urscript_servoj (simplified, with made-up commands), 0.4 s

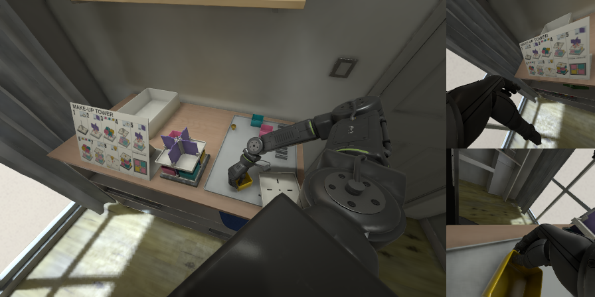R joints 78 80 -121 111 121 -36 -74, 320 -287 46, -13 4 -99, 23 97 1, 0, tips 12 32 105, 20 45 106, 6 45 106, -8 34 56, -18 33 50. L joints -24 128 29 118 89 -49 57, 504 264 368, 0 0 -100, -100 0 0, 81, tips 13 10 103, 18 -89 104, 3 -90 105, -11 -90 102, -24 -88 86. Torso joints 818. Base. Head -38 49. Camera 114 -48 646, 52 -40 -75, -61 -79 0
right: servoj([1.3630, 1.4027, -2.1125, 1.9440, 2.1105, -0.6255, -1.2982])
right: rq_move(254)
right: set_thumb([0.012, 0.032, 0.105])
right: set_index([0.020, 0.045, 0.106])
right: set_middle([0.006, 0.045, 0.106])
right: set_ring([-0.008, 0.034, 0.056])
right: set_little([-0.018, 0.033, 0.050])
left: servoj([-0.4183, 2.2273, 0.5030, 2.0625, 1.5534, -0.8613, 0.9885])
left: rq_move(0)
left: set_thumb([0.013, 0.010, 0.103])
left: set_index([0.018, -0.089, 0.104])
left: set_middle([0.003, -0.090, 0.105])
left: set_ring([-0.011, -0.090, 0.102])
left: set_little([-0.024, -0.088, 0.086])
set_torso([0.818])
set_base([0.000, 0.000, 0.0000])
set_head([-0.6616, 0.8537])

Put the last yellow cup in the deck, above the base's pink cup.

right: servoj([1.4774, 1.4799, -2.0330, 2.0698, 2.0023, -0.7415, -1.0528])
right: rq_move(255)
right: set_thumb([0.020, 0.075, 0.072])
right: set_index([0.014, 0.022, 0.092])
right: set_middle([0.003, 0.024, 0.090])
right: set_ring([-0.008, 0.034, 0.053])
right: set_little([-0.018, 0.033, 0.048])
set_base([0.000, 0.000, -0.0002])
set_head([-0.6602, 0.8533])
